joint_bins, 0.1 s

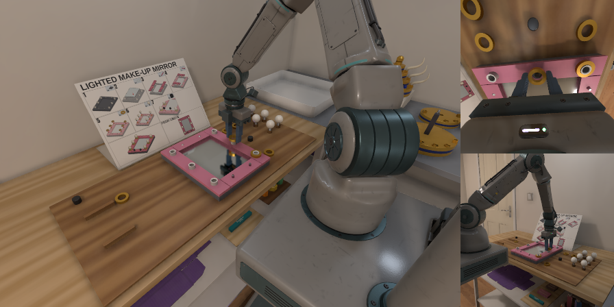R joints 49 44 34 115 -43 34 -70, 484 -170 67, 1 0 -100, -100 9 -1, 37. Torso joints 540. Base. Camera 19 410 534, 52 -62 -59, -77 -64 0

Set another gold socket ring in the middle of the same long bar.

127 128 126 128 128 127 135 0 128 128 128 128
